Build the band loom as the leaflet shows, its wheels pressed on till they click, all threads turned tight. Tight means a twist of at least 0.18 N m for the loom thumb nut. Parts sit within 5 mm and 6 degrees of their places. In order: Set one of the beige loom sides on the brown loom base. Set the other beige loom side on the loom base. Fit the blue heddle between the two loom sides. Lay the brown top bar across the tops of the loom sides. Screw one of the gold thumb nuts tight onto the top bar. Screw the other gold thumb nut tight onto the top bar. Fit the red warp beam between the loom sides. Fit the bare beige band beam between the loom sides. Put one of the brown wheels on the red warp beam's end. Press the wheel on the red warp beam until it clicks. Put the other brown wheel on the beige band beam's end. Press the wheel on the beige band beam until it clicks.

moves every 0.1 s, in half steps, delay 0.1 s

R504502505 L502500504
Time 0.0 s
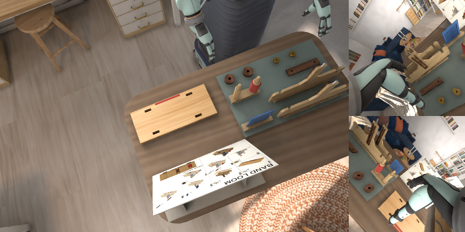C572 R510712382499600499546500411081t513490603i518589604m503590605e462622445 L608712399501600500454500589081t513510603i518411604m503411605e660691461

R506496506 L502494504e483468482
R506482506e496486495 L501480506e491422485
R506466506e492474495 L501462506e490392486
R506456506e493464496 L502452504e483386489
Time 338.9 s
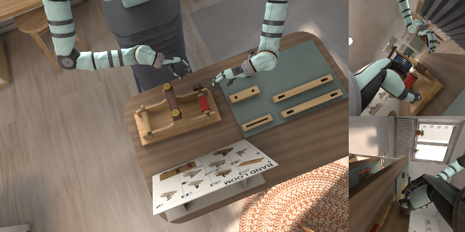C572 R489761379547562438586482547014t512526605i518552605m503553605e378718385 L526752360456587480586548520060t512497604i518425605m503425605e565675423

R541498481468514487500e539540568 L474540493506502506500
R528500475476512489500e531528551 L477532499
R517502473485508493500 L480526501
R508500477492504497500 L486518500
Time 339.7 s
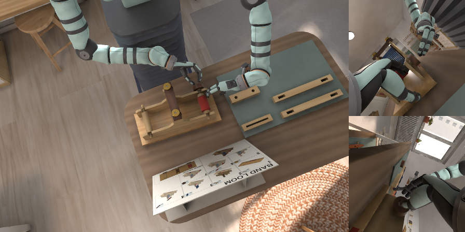C572 R500761371544541420590483541014t512526605i518552605m503553605e389727399 L520765357450586488583552521060t512497604i518425605m503425605e552689415

hold
hold
hold
R497498501
L494496501
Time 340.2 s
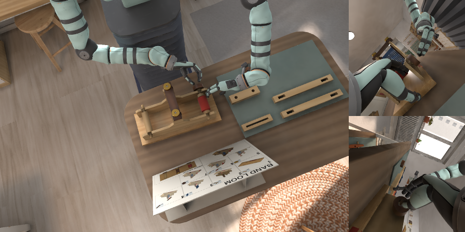C572 R500761371544541420590483541014t512526605i518552605m503553605e389727399 L520765357450586488583552521060t512497604i518425605m503425605e552689415

hold
R497496501
hold
hold
R499496494
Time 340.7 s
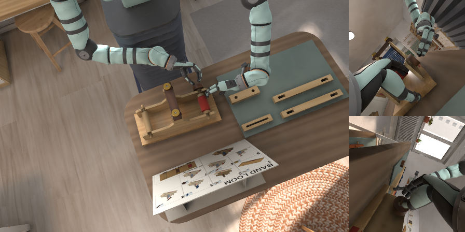C572 R500761371544541420590483541014t512526605i518552605m503553605e389727398 L519765357450586488583552521060t512497604i518425605m503425605e552689415

R501496487
R504498483 L498496503
R504498483 L497496505
R503498485 L496498509
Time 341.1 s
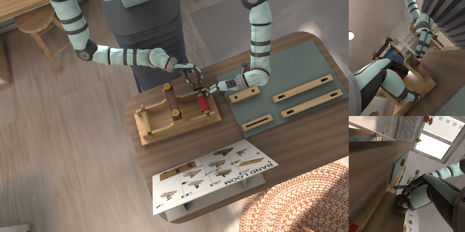C572 R500761369544541420590483541014t512526605i518552605m503553605e390726397 L519765357450586488583552521060t512497604i518425605m503425605e553689415

R503498485 L495498511
R502498482 L494498513
R503498481t499499500 L494498513i502499500
R499498490 L495498504i505499500
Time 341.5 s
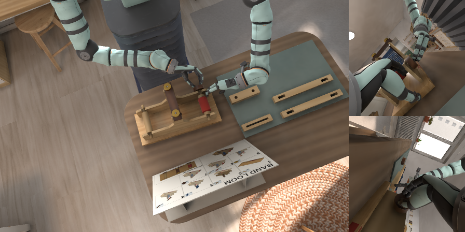C572 R501761367544541420590483541014t514527605i518552605m504553605e390726396 L519765358450586487583552522059t512497604i514426605m503425605e554688416

R497498501t498499500m500499501 L498498496i506498500
R495498508 L499498494i506498500
R493498515t498499500 L499498497
R493498515 L498496499i503499500
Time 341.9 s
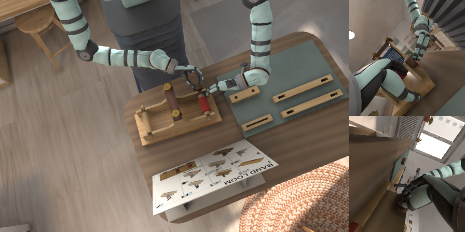C572 R501761367544541420590483541014t513526605i518552605m504553606e390726397 L519765357450586488583552522060t512497604i518424605m503425605e553689416

Rt501500500
Rt501500500
hold
R499496502 Lt500502500i500498500m500497500
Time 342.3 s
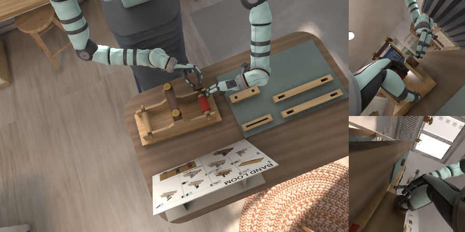C572 R500761369544541420590483541014t513526605i518552605m504552606e389727398 L519765357450586488583552521060t512497604i520424605m503425605e552689415

R494496510 L501490503i499498500
R487494520504498500500 L507480504
R469488530514494500500 L518464505503496499500i498499500
R450480534523488501500 L529448507504492500500i498500500
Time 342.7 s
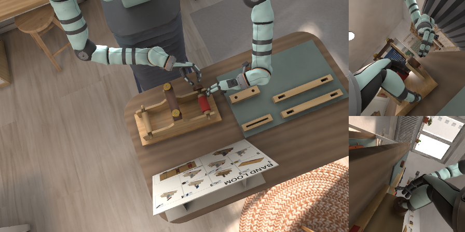C572 R498761372545544422589482541014t513526605i518552605m504552606e388727398 L521762357450586488583552522064t512499604i519422605m503422605e554687416

R427470525533484504500 L543434511508484503500
R410462506540482504500e414422409 L556424517516472505500
R405458482542482505500e414402409 L566422526522462507500
R403456459540486504500e418390421 L575428534526456507500
